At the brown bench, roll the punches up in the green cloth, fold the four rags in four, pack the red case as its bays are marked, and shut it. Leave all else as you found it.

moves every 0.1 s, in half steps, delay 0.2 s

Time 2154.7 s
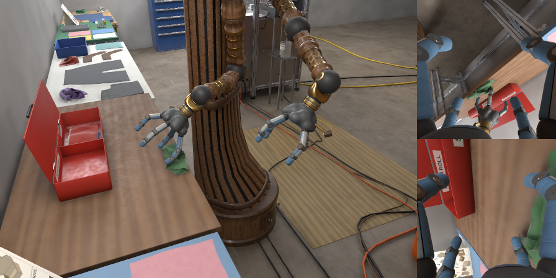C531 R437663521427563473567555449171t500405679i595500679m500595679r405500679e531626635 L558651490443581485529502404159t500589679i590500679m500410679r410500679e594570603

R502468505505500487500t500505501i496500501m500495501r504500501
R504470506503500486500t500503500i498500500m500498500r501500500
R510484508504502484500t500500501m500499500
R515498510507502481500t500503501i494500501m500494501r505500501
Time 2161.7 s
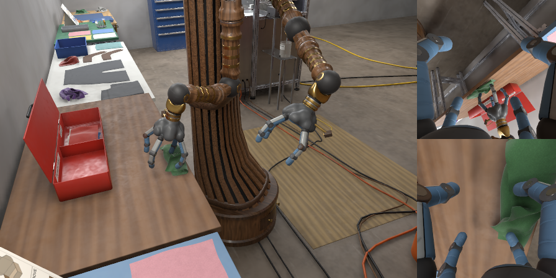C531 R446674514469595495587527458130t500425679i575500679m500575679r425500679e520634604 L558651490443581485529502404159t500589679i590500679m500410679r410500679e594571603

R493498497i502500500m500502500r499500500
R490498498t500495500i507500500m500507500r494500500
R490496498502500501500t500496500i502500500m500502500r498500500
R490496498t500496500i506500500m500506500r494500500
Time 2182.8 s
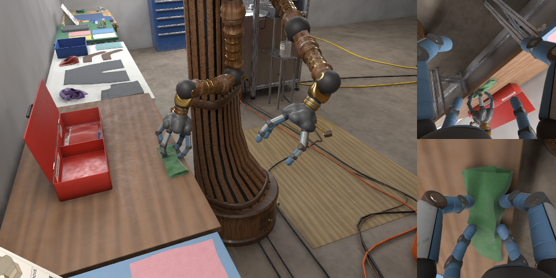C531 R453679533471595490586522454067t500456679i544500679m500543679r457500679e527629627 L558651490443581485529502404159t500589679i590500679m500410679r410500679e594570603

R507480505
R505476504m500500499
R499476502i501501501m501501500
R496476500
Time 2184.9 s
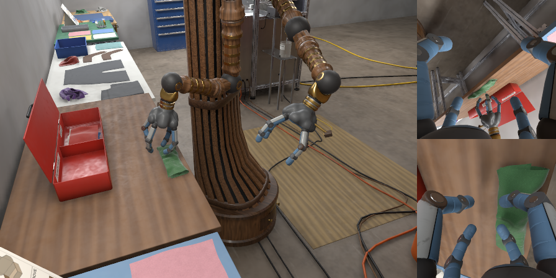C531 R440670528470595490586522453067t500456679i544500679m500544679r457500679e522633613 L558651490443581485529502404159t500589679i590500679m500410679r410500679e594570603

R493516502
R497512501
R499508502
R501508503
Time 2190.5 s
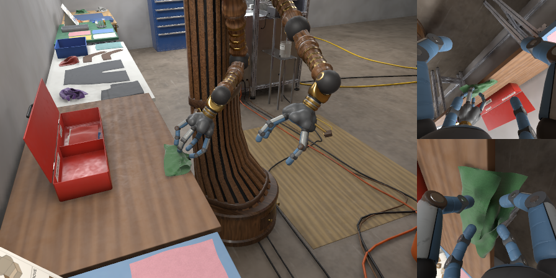C531 R467680538441579480575543450068t500456679i545500679m500544679r457500679e536617652 L558651490443581485529502404159t500589679i590500679m500410679r410500679e593570603

hold
R499500504
hold
hold
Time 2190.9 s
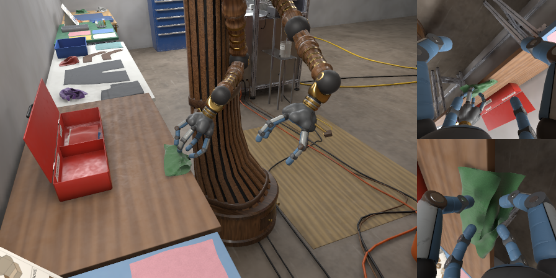C531 R467680538441579480575543450068t500456679i544500679m500544679r457500679e536617652 L558651490443581485529502404159t500589679i590500679m500410679r410500679e593570603

hold
hold
hold
hold
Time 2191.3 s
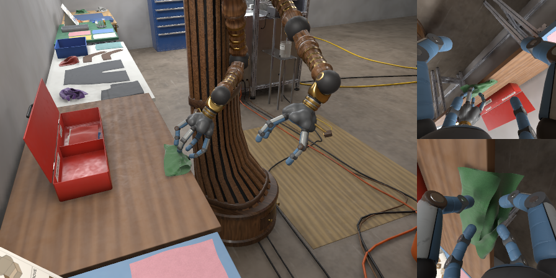C531 R467680538442579480575543450068t500456679i544500679m500544679r457500679e536617652 L558651490443581485529502404159t500589679i590500679m500410679r410500679e593570603

R497482501502500494500t500498500i501500500m500501500r498500500
R496466500504500489500t500497500i502500500m500502500r497500500
R496460500505500487500t500497500i503500500m500503500r496500500
R495462502505500487500r498500500
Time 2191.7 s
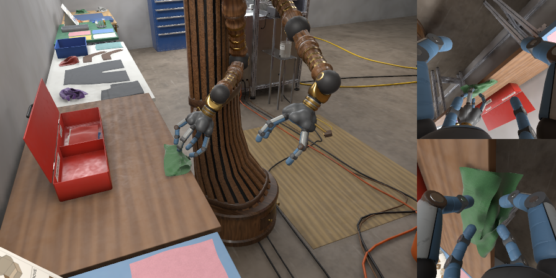C531 R467678538444580481576542450070t500455679i544500679m500544679r456500679e535617652 L558651490443581485529502404159t500589679i590500679m500410679r410500679e593570603

R487472500504500484500t500497500i504500500m500504500r497500500
R483482494502498484500t500498500i503500500m500502500e497522463
R480488490502498484500t500496500i504500500m500504500r496500500e496522458
R479486492502498484500t500498500i502500500m500502500
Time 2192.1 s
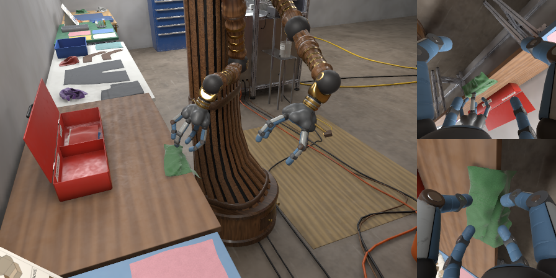C531 R466671538453587484581535452077t500452679i548500679m500548679r452500679e534620648 L558651490443581485529502404159t500589679i590500679m500410679r410500679e593570603

R481486493503498482500t500496500i504500500m500504500r496500500
R481488493503498482500t500498500i502500500m500502500r498500500
R481488493502498484500t500496500i505500500m500505500r496500500
R481486493502498484500t500498500i502500500m500502500r498500500
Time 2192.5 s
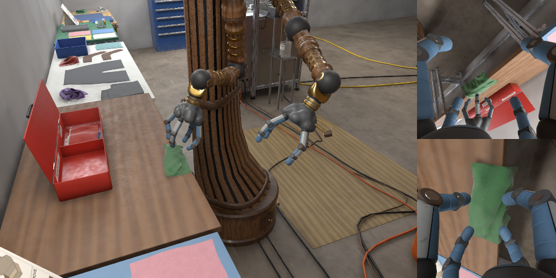C531 R462669535465592484585525454084t500448679i552500679m500552679r448500679e532624639 L558651490443581485529502404159t500589679i590500679m500410679r410500679e593570603

R481486493503498482500t500496500i505500500m500505500r495500500
R481488493503498482500t500498500i502500500m500502500r498500500
R481488493502498484500t500495500i505500500m500505500r495500500
R481488493501498485500
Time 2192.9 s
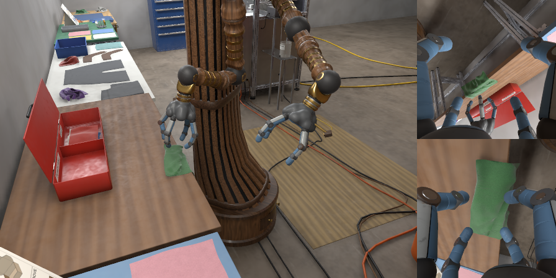C531 R459666533478596485589514456092t500444679i556500679m500556679r444500679e529628629 L558651490443581485529502404159t500589679i590500679m500410679r410500679e594570603

R489492496500500489500
R496496500
hold
hold
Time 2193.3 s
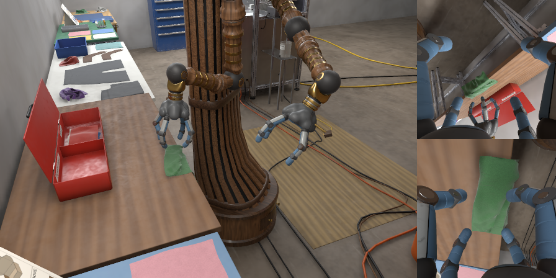C531 R456665532487598486590506457100t500440679i560500679m500559679r441500679e525631620 L558651490443581485529502404159t500589679i590500679m500410679r410500679e594570603

hold
hold
hold
R500498500
R500498500
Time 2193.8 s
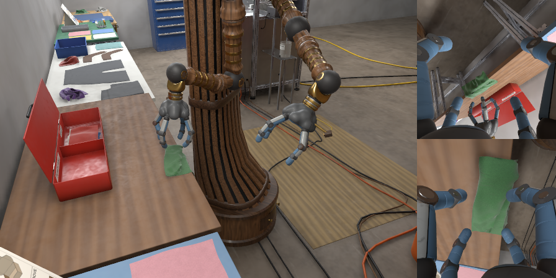C531 R456665532487598486590506457100t500440679i560500679m500560679r440500679e525631619 L558651490443581485529502404159t500589679i590500679m500410679r410500679e594570603

hold
hold
R491504501503504493500t500501500i499500500m500499500r501500500
R484508503508510484500
R482510502510514480500t500504499i494500499m500494499r506500499
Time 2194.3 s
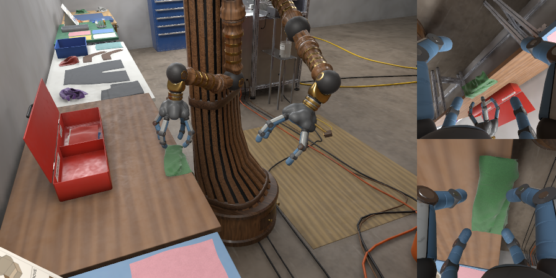C531 R456665531487598486590506457100t500440679i560500679m500560679r440500679e525631619 L558651490443581485529502404159t500589679i590500679m500410679r410500679e594570603

R482510502510514480500t500501500i499500500m500499500r501500500
Rt500501500
R497500503501502496500i501500500e488502493
Rm500501500e487500506
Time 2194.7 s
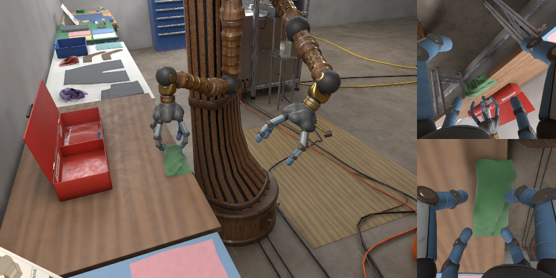C531 R453667532499600492586497449094t500443679i556500679m500556679r444500679e521633608 L558651490443581485529502404159t500589679i590500679m500410679r410500679e594570603

hold
Re488498508
hold
Re486498510
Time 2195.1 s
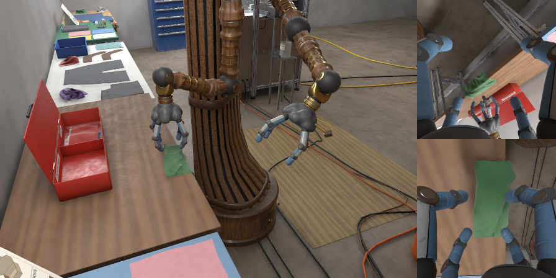C531 R453667532501600493585496448096t500442679i557500679m500558679r442500679e519633608 L558651490443581485529502404159t500589679i590500679m500410679r410500679e594571603

hold
Re486498510
Re482498513
Re483498511
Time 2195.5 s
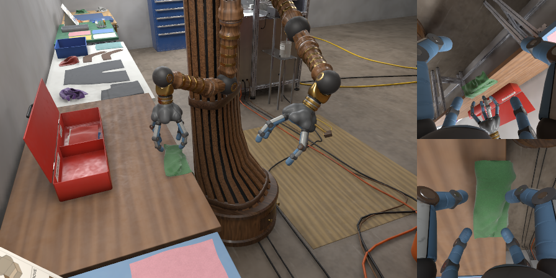C531 R453667532500600493585496448096t500442679i557500679m500558679r442500679e516633611 L558651490443581485529502404159t500589679i590500679m500410679r410500679e594570603

Re485498511
Re483498511
Re483496511
R499500504501502498500t500501500i499500500m500499500r501500500
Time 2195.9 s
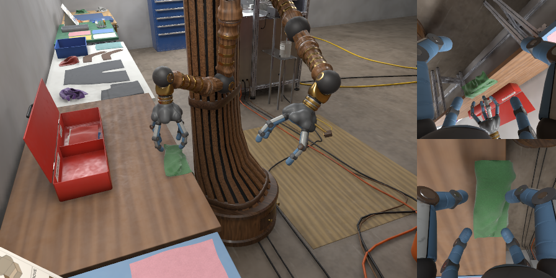C531 R453667532500600493585496448096t500442679i557500679m500558679r442500679e513632614 L558651490443581485529502404159t500589679i590500679m500410679r410500679e594570603

R495502502502504494500e492502486
R492504504503506493500e493504478
R494506504503506493500e484502486
R493504502503506493500t500501500m500498500r501500500e469498497
